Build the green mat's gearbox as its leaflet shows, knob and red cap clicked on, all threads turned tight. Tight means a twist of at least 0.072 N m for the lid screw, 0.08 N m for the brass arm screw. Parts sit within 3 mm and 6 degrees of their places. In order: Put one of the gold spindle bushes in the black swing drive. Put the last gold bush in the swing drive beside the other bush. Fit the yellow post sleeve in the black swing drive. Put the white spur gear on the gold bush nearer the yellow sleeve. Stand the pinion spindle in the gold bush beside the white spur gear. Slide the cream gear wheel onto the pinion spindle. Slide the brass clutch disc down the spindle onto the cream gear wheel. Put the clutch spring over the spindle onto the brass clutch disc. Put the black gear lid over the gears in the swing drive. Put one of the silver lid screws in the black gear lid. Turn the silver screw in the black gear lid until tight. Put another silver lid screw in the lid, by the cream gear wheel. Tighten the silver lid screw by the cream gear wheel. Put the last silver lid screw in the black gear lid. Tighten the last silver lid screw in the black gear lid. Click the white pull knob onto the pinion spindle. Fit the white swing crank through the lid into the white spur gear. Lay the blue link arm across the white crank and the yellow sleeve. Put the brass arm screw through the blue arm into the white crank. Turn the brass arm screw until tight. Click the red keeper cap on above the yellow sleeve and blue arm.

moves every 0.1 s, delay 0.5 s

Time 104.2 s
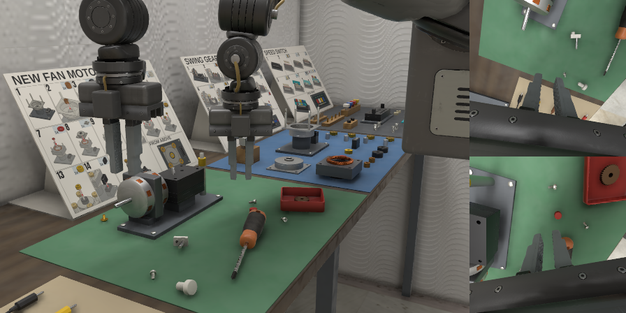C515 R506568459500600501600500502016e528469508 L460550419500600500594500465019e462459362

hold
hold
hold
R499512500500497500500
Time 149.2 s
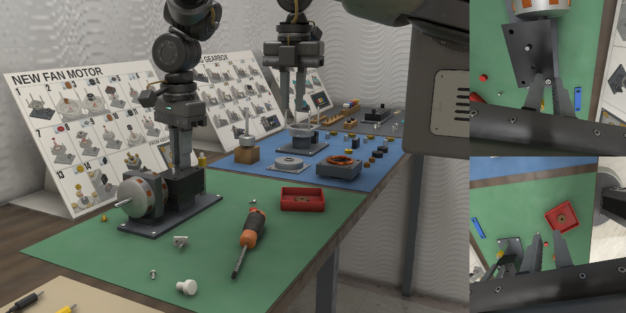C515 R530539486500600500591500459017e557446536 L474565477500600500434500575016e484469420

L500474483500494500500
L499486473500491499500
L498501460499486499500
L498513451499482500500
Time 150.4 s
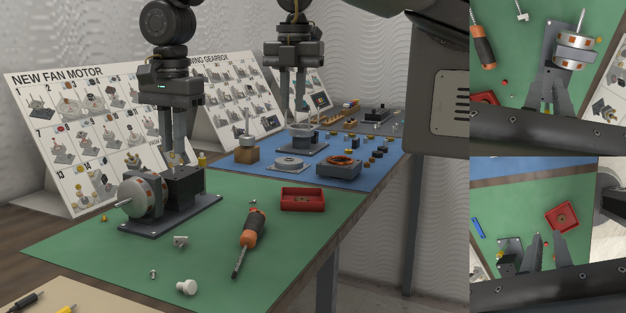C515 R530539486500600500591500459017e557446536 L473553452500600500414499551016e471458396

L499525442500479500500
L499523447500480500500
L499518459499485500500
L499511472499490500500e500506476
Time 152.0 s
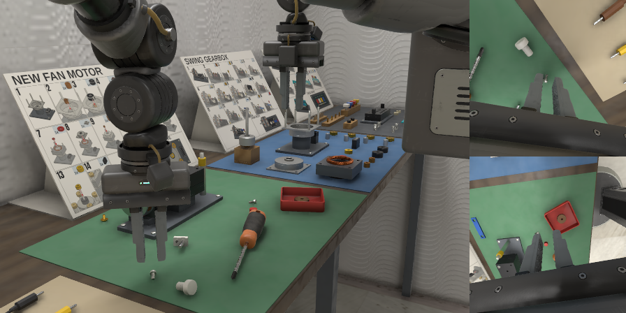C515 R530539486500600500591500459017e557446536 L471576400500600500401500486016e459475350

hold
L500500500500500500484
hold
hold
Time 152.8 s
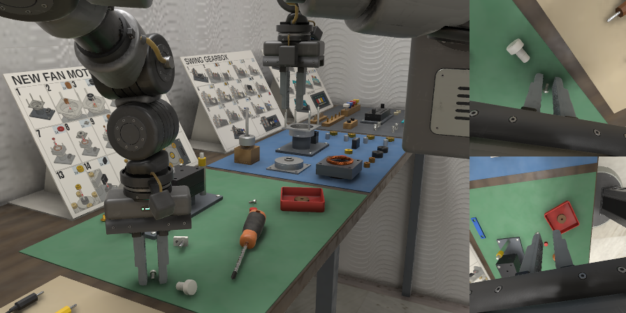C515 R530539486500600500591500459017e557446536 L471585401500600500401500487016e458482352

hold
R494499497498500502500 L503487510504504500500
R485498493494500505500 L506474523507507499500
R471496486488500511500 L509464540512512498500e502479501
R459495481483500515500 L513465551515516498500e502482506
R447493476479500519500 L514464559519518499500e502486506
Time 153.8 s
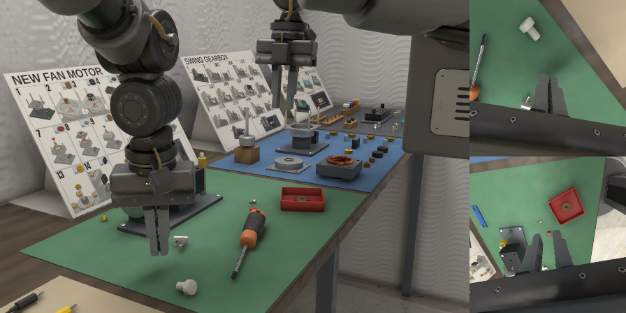C515 R523538483491599491591504459017e558448539 L474575410502599510400502497002e459478352

R473494488489500511500 L515463559520517504500
R487496494494500506500 L514464557520515505500e500498514
L513466552519514505500e500500514
L510473540515510504500e500500511
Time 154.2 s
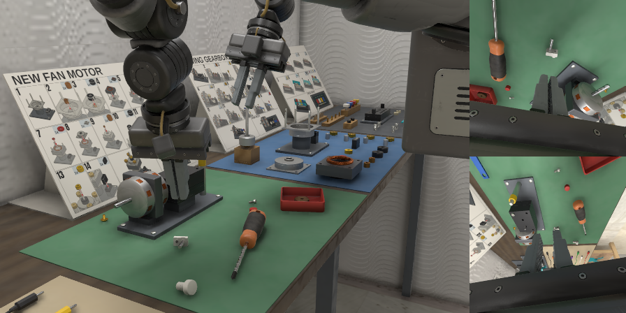C515 R502535474467588464589515457017e561460546 L479562433507594533402500522002e459473354

R500500499 L507482527510507503500
L503491514505503501500
hold
hold
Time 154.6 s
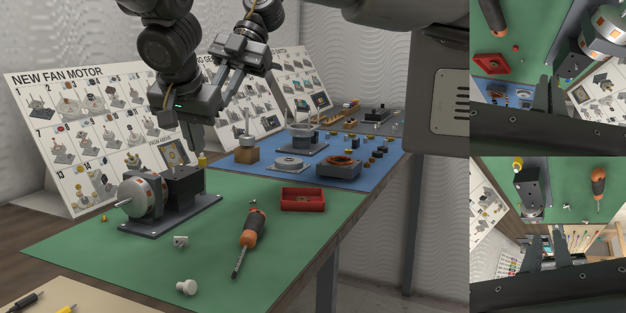C515 R493533470457578454586521454017e561470549 L485548454512584553409488540002e459472360

hold
hold
R498505497
R495510493500500499500e490503493
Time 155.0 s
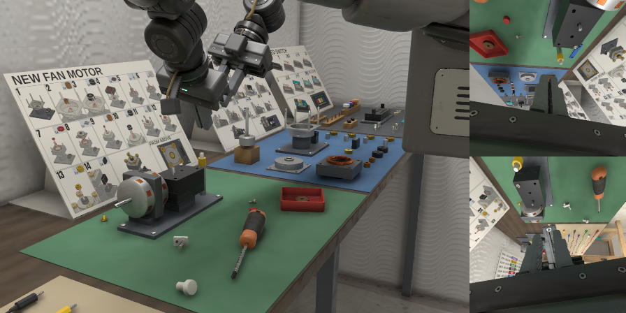C515 R492533470456577454586521454017e561470550 L488542464515577562414480546002e459472364

R493514491e488504492
R493514490500499499500
R495512493
R496507495
hold
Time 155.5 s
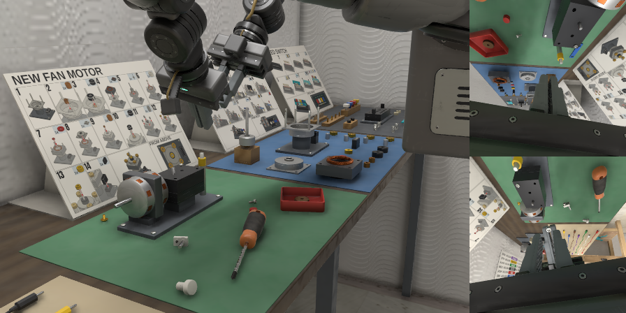C515 R492534469456577454586521454017e561470550 L488542464515577562413480546002e459472364

hold
R500500500
R500500500500500500482
hold
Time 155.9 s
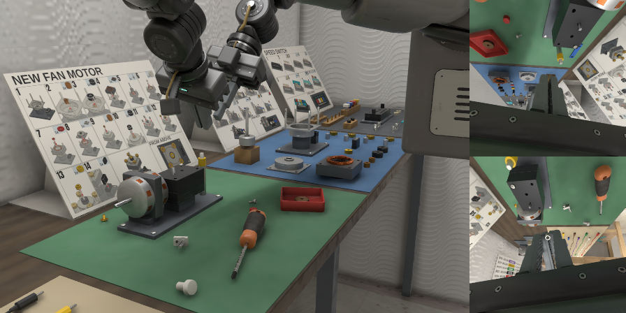C515 R489539466458578453587520455017e556472547 L488542464515577562413480546002e459472364

hold
hold
hold
hold
hold
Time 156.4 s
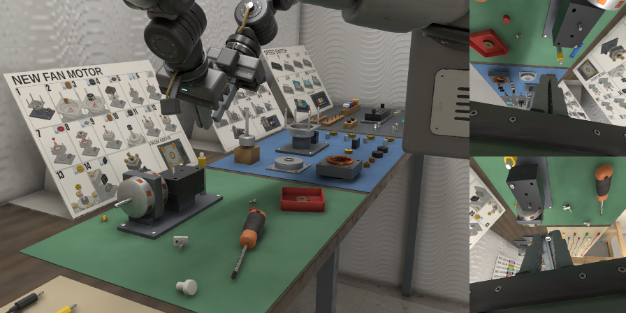C515 R489539466458578453587520455015e556473546 L488542464515577562413480546002e459472364

hold
L501500500500501500511
hold
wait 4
L499496495
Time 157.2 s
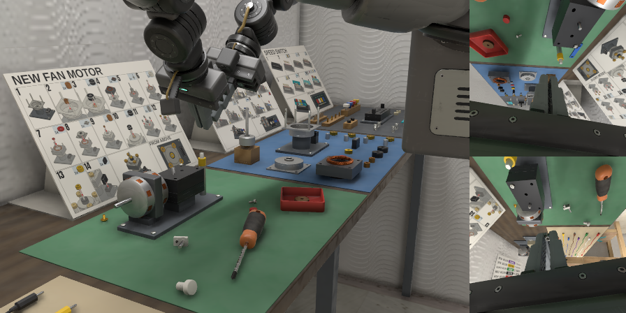C515 R489539466458578453587520455008e556473546 L488542464515577562414480546002e459472364

L497488488
R501498501503496502500 L496484474496500501504
R503495503508488506500 L496488458491500503500
R502497502516476511500 L497495445485500504500e508470476
R498504499523465515500 L497501437481500504500e510469478
R493510496527457517500 L496503434479500504500
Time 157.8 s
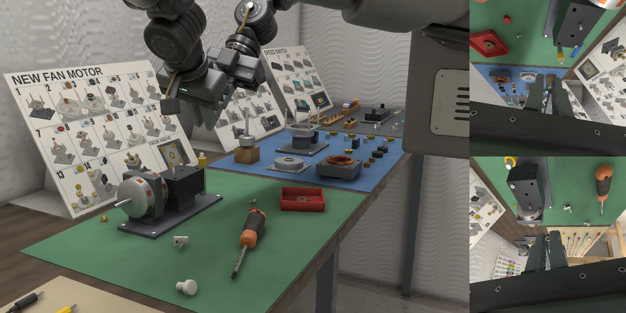C515 R489539466458578453587520455008e556473546 L488542464515577562414480546013e459472363

R491513495528452517500 L496504432478500504500
R491513495528451516500e479482473 L496503432479500505500
R492512494527449516500e479481470 L497502432478500505500
R492512495525449515500e481481470 L497502434479500505500
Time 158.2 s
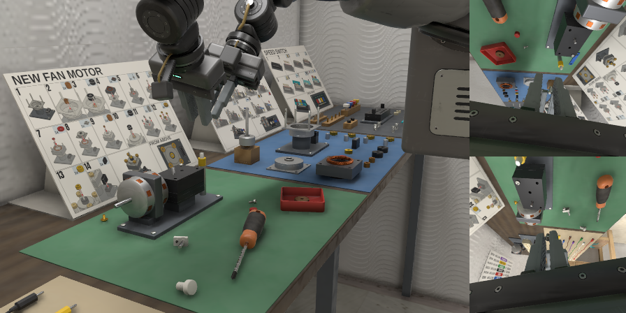C515 R490538467459579455591530470008e556471546 L486537450513583554414482548017e461465354

R492512495524448513500 L497502437479500504500
R491512495523447512500 L497501448483500503500
R491512495522446511500 L497501462487500503500
R492512495521446509500 L499501477492500502500
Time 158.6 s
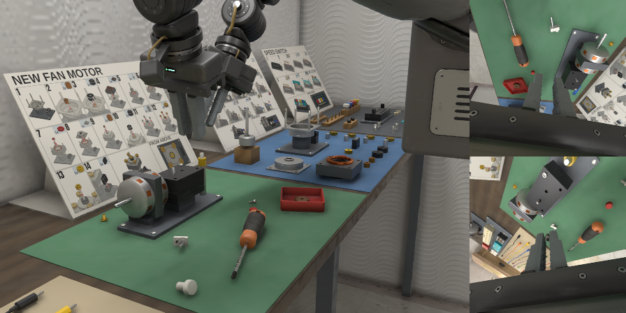C515 R487542465467586462580547537008e548465537 L484538425507595531415490552017e465455346

R492512495520446508500e484487462 L500500490e503494501
R492512495518445507500e485487460
R492512495517444505500
R492511495516443504500 L500500500
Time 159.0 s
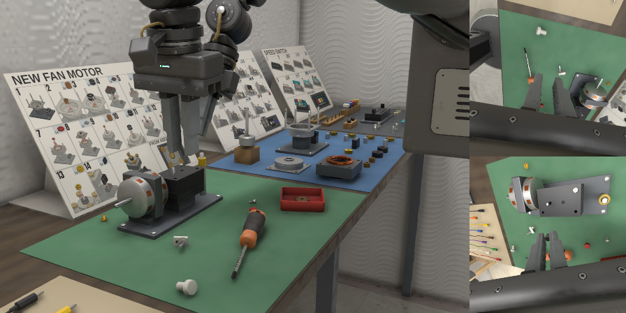C515 R484547463474592471527536589008e541459526 L483539403501600507415497553017e468449341

R492511495515443503500e487502465
R492511495513443502500e487510472
R492512495512442500500e485519474
R492512496511442498500e485524476
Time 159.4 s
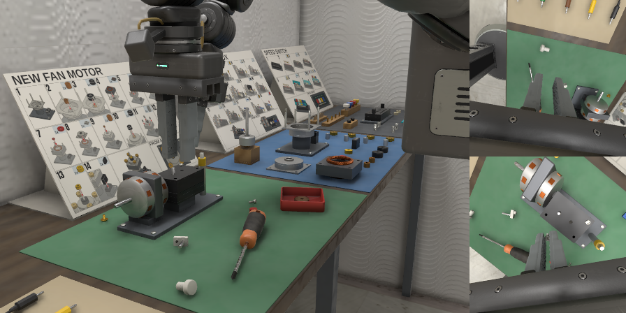C515 R480552461482596480457511590008e534454512 L483539397500600500415499553017e469447341

R493512495510444497500e486525475
R494510495508452497500e490517474
R495506497506465498500e494507476
R498503499503479498500
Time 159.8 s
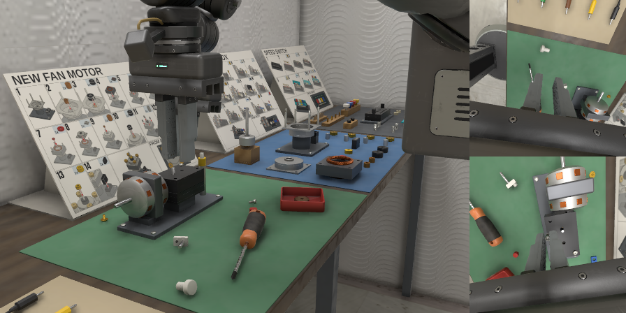C515 R477556459490599489408495538008e529454499 L482539396500600500415500553017e469447341

hold
R500501500500497500500
hold
R500500500
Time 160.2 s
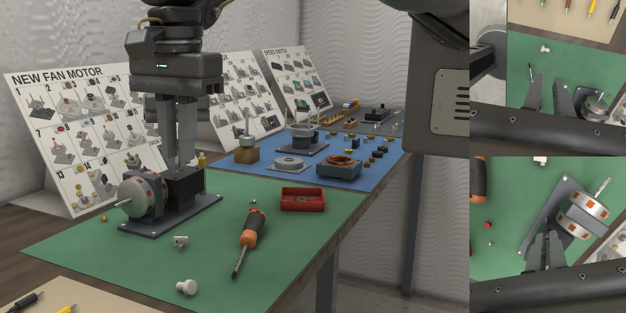C515 R474560458498600497405497467008e524462489 L482539397500600500415500553017e469447341

hold
R501501500
R501504500
R500505500
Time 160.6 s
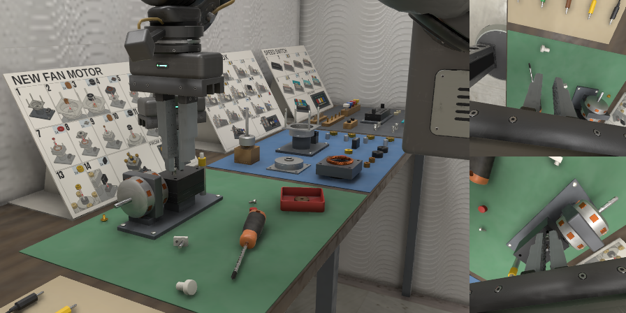C515 R474561457500600500413500450008e523463485 L483539397500600500415500553017e469447341

R500504500
R500503500
R500500500
hold
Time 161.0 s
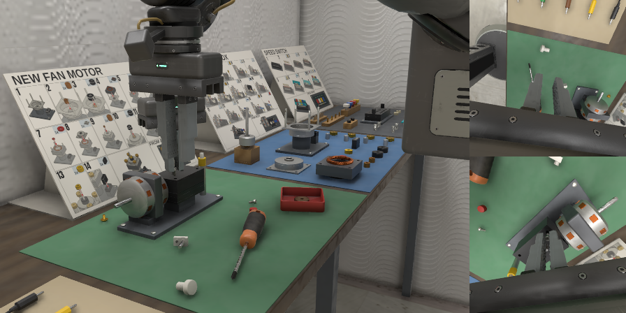C515 R474561457500600500413500450008e523463485 L482539397500600500415500553017e469447341

hold
hold
hold
hold
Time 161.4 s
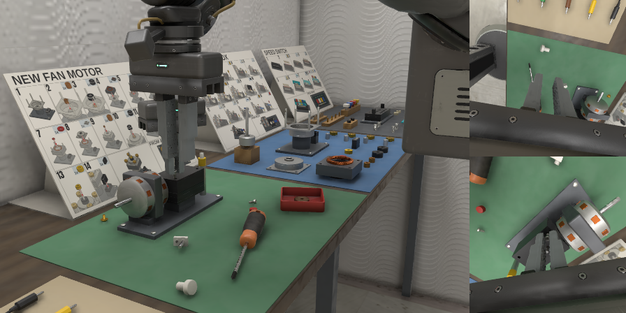C515 R474563457500600500413500450008e523464485 L483539397500600500415500553017e469447341

hold
R500499500
R500498500
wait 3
R501501501
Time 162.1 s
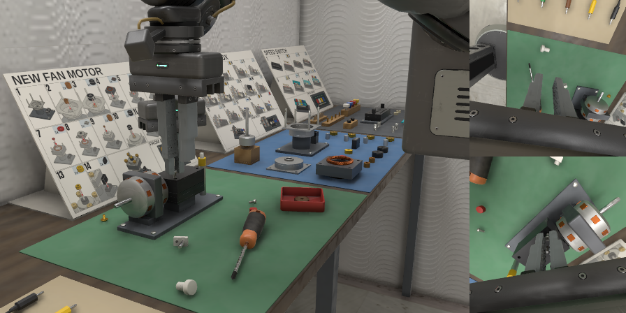C515 R474563457500600500413500450008e523464485 L483539397500600500415500553017e469447341

R500502501
R500502500
R500502500
hold
R501502500
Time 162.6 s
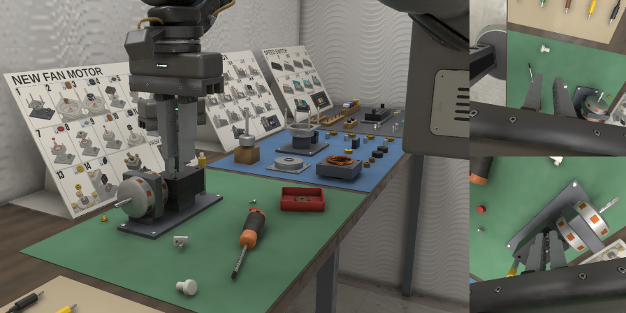C515 R474562457500600500413500450008e523463485 L483539397500600500415500553017e469447341

R501503500
R500500500
hold
hold
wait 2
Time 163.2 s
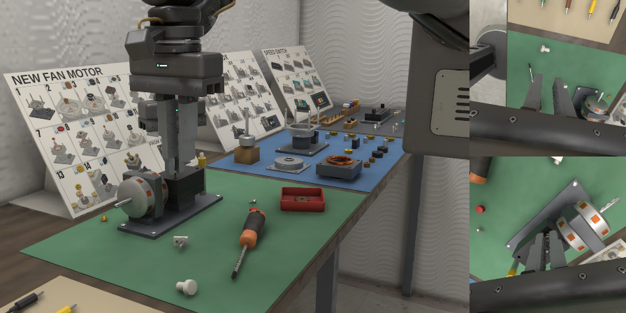C515 R474563457500600500413500450008e523464486 L483539397500600500415500553017e469447341

hold
hold
R501499500
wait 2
R500499499
hold
R500500499
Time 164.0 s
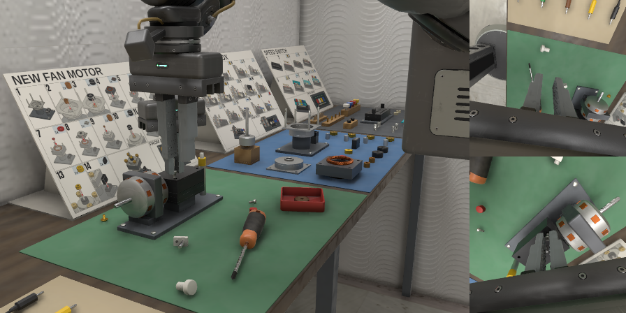C515 R474563457500600500413500450008e523464485 L483539397500600500415500553017e469447341

R501502500
hold
R501502501
R500501500
R500502500
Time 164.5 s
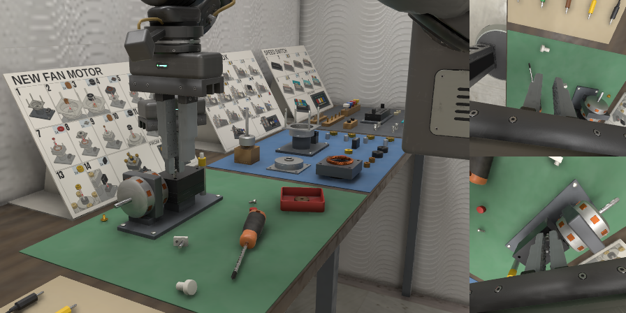C515 R474562457500600500413500450008e523463485 L483539397500600500415500553017e469447341

hold
R500501500
R500501500
R500502500
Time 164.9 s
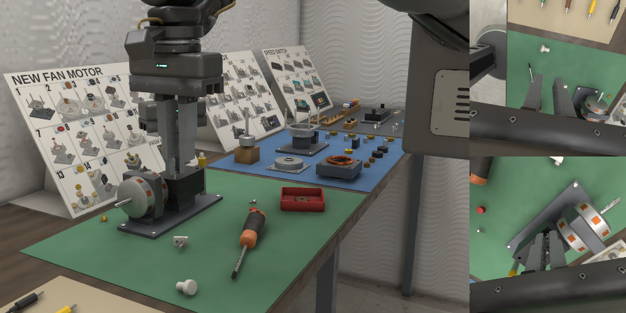C515 R474563457500600500413500450008e523464485 L483539397500600500415500553017e469447341

hold
R500502500
hold
R501502500
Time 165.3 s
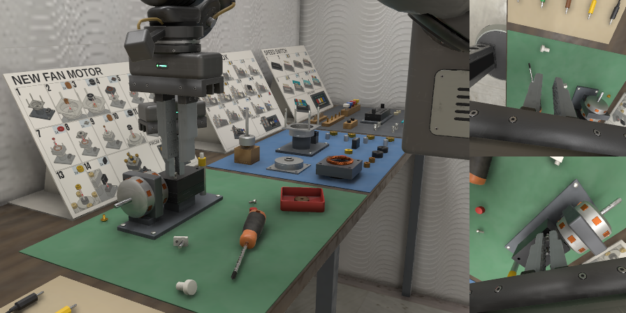C515 R474563457500600500413500450008e523464485 L482539397500600500415500553017e469447341

R501503500
hold
hold
R500500500
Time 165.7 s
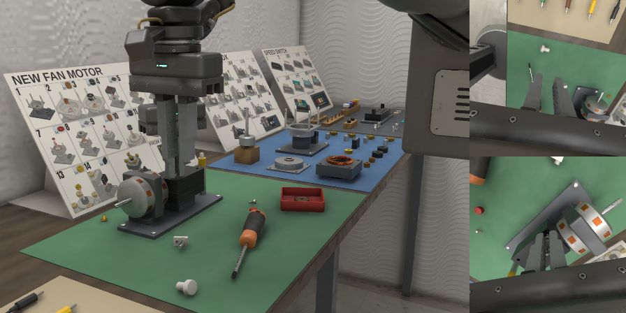C515 R474564457500600500413500450008e523465485 L483539397500600500415500553017e469447341

hold
hold
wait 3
R500500500500522500500e498511506
R500500500500544500500
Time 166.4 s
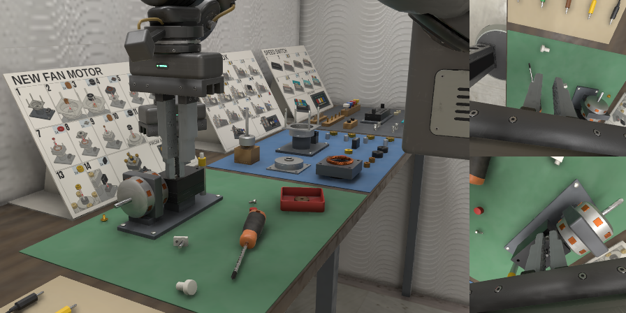C515 R474564457500600500413500450008e523465485 L483539397500600500415500553017e469448341

R500500500500558500500
R500500500500560500500
R500500500500561500500
R500500500500560500500
R500500500500560500500
R500500500500560500500e500506504
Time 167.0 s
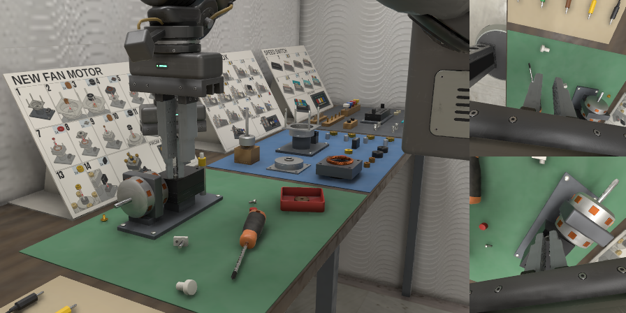C515 R474564457500600500402500482008e522468487 L482539397500600500415500553017e469448341

R501500500500561501500e500501502
R501500500500560501500e500498500
R501500500500560500500
R501500500500560500500e500501500
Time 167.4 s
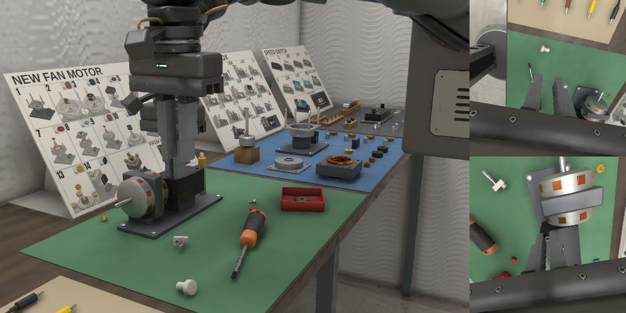C515 R474565457500600500418500557008e522474489 L482539397500600500415500553017e469447341

R501500500500560500500e500497498
R501500500500561500500
R501500500500560500500e500500500
R501500500500561500500e500502501
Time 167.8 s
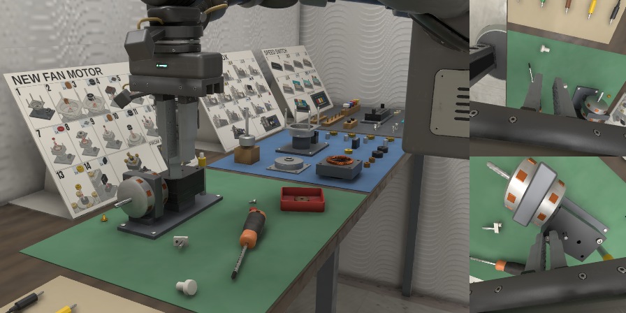C515 R474565457500600500482500598008e521475490 L482539397500600500415500553017e469447341

R501500500500560500500e500499499
R501500500500560500500e500499499
R501500500499560500500e500499500
R501500500500561500500e500500500
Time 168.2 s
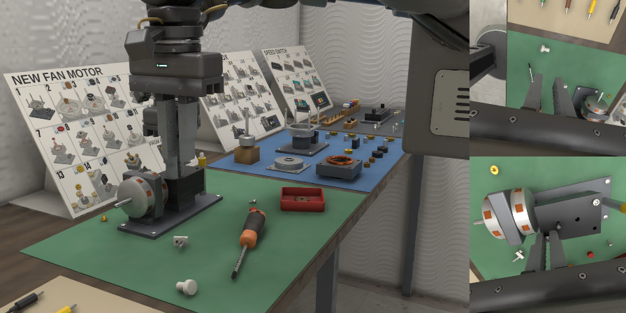C515 R474565457500600501557500582008e521476490 L482539397500600500415500553017e469447341

R501500500500561500500e500501501
R501500500500560500500e500500500
R501500500500561500500e500500500
R501500500500560500500e500499499
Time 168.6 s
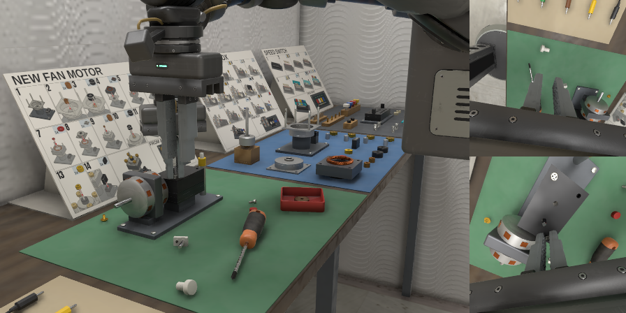C515 R474565457500600501598500519008e521476490 L482539397500600500415500553017e469447341

R501500500500560500500e500501500
R501500500500560500500e500501500
R500500500500561500500
R500501500500557500500e500508504
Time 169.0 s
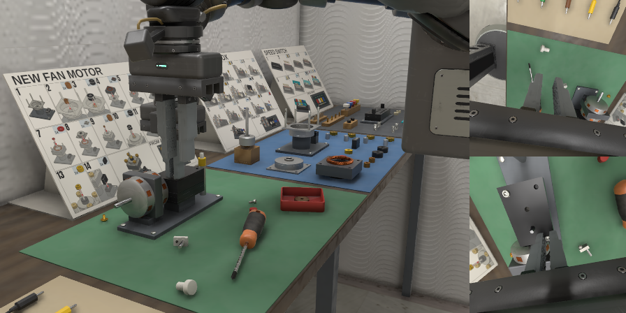C515 R474565457500600500582500443008e521476490 L482539397500600500415500553017e469447341

R500500500500538500500
R500500500500517500500
R500500500500504500500
hold
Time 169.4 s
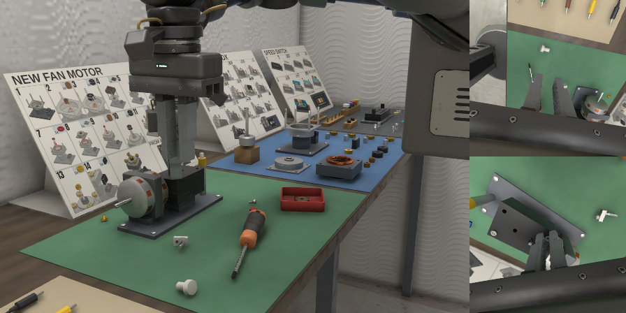C515 R474565457500600501518500402008e521476490 L482539397500600500415500553017e469447341

hold
R500500500500500500510
R500500500500500500507
hold
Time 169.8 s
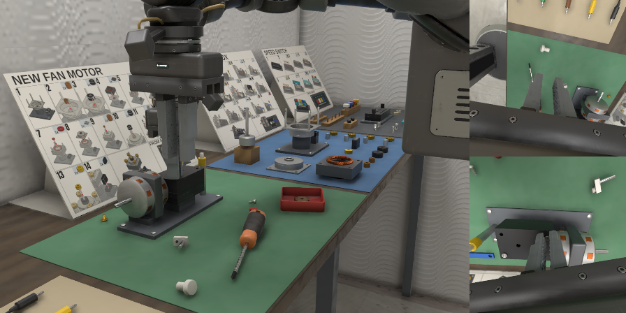C515 R474565457500600500475501403008e521478490 L483539397500600500415500553017e469448341

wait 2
R501500500
R501500500500488500500
R500500500500468500500
R500499500500450500500
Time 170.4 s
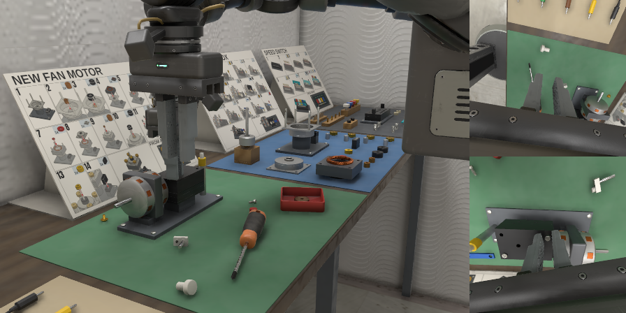C515 R474565457500600500474500403015e521478491 L483539397500600500415500553017e469448341

R500499500500442500500e502484497
R500499500500440500500
R500499500500440500500
R500499500500440500500e502485494
R501500501500440500500
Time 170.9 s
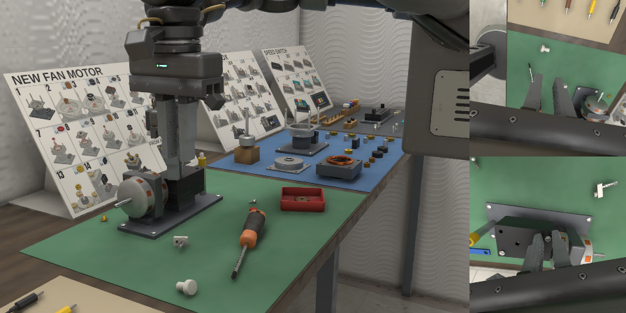C515 R474565457500600501490501400015e521477490 L483539397500600500415500553017e469448341

R500500501500440500500e502490497
R500500500500441500500e500498498
R500499499500440500500
R500500500500441500500e500499500
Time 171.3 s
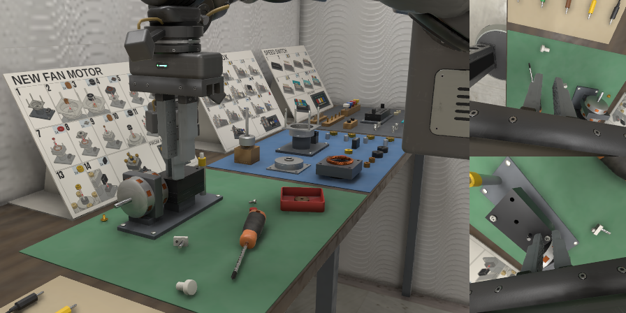C515 R474565457500600501562500421015e522472489 L483539397500600500415500553017e469447341

R500500501500441500500e500500501
R500500500500440500500e499504502
R500500500500440500500e500500500
R501500500500440500500e500500500
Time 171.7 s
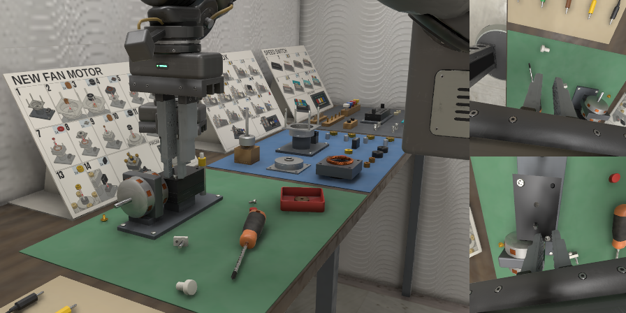C515 R474565457500600500599500488015e522468487 L483539397500600500415500553017e469448341

R501499500500441500500e500500500
R500499500500440500500e500500500
R500499500500440500500e500499499
R500500501500440500500e500499500
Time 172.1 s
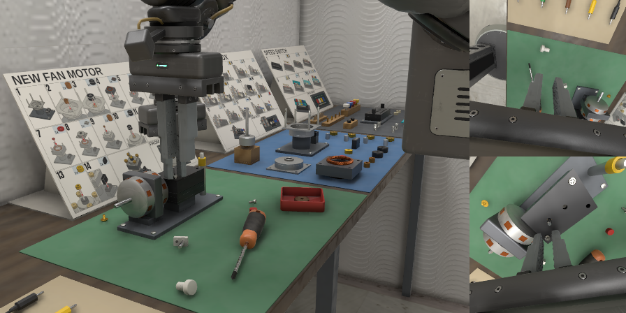C515 R474565457500600500579500561015e522468487 L483539397500600500415500553017e469447341

R500500500500440500500e500501501
R500500500500440500500e500500500
R500500500500440500500e500500500
R500500500500440500500e500500500
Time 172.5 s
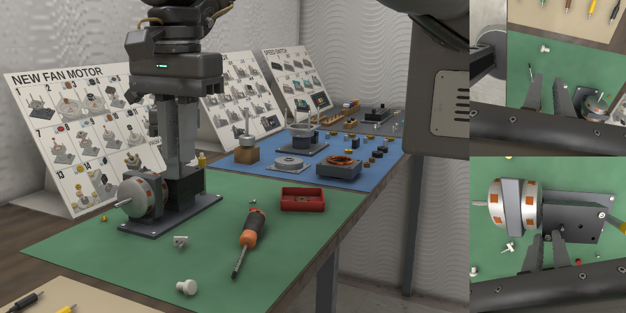C515 R474564457500600500514500599015e522468487 L483539397500600500415500553017e469448341

R500500500500440500500e500501501
R501500500500440500500e500499499
R501500500500440500500e500499499
R500500500500441500500
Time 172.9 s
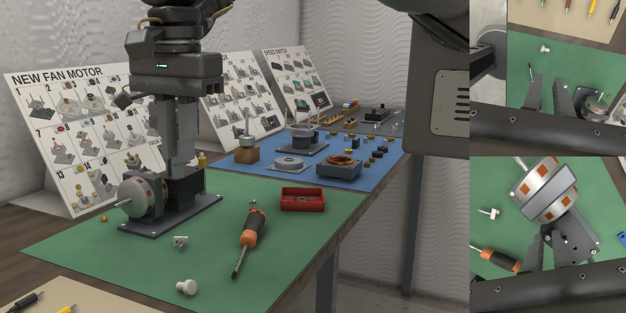C515 R474564457500600500440500580015e522468487 L483539397500600500415500553017e469448341

R500500500500452500500
R500500501500473500500
hold
R500500500
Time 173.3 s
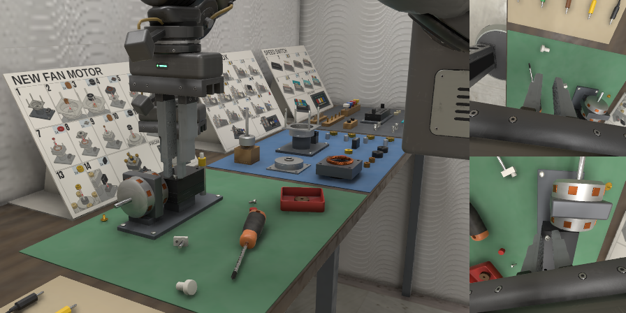C515 R474564457500600500401500515015e522468487 L483539397500600500415500553017e469447341

R500500500500500500485
hold
hold
hold
